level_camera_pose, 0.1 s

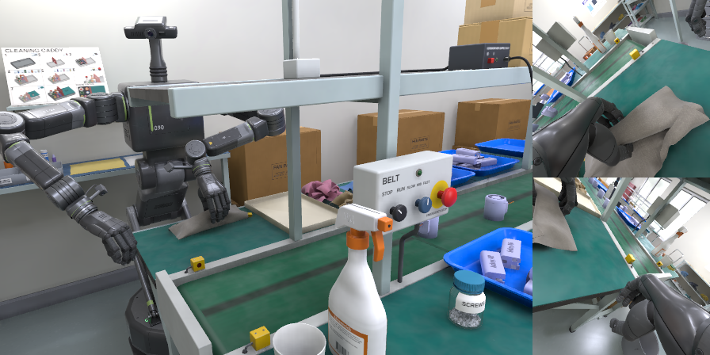R -399 444 875, 15 99 -4, 95 -16 -29, 30, tips 15 24 124, 21 69 126, 4 69 125, -12 70 122, -28 72 109. L -197 431 1100, 5 100 -3, -52 5 86, 37, tips 16 -21 124, 21 -73 125, 4 -73 125, -13 -71 122, -27 -72 109. Base. Camera 461, -1 27 96, 100 5 0
R400611469515599496595484471030t500500500i500500500m500500500r500500500l500500500 L451608525505600497448505586037t500500500i500500500m500500500r500500500l500500500 B500500500

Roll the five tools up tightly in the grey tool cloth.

Rr500499500 L451606525506600498449505586028t500493499i500505499m500503500r500503500l500503500
